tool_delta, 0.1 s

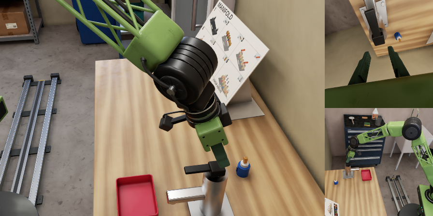R 128 525 490, 36 93 5, -14 0 99, 47. Camera 1616, 0 63 78, 100 0 0

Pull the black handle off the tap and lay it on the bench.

R504499508500500500500
